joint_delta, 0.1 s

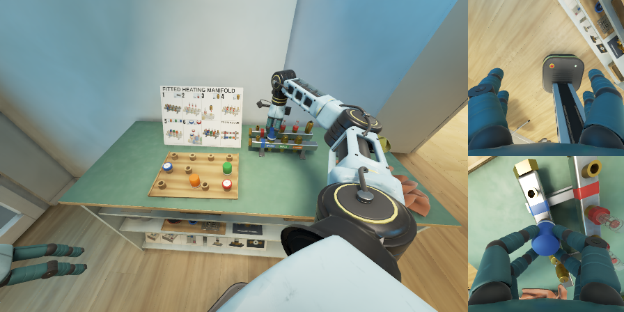R joints 74 75 -65 63 -98 97 -129, 451 -594 136, 0 0 -100, 42 -91 0, 16, tips 19 -16 129, 19 16 130, -19 17 130, -19 -17 130. L joints 80 54 -61 126 -82 110 -18, 368 183 208, 0 0 -100, 0 -100 0, 112, tips 19 66 131, 19 -66 131, -19 -66 131, -19 66 131. Torso joints 609. Base. Head -41 44. Camera 115 -55 553, 54 -48 -69, -66 -75 0

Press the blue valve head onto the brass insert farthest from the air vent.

R490498496496503487499485t498519491i502466479m502465479r502535479 L500497499498499501500500 B500500500
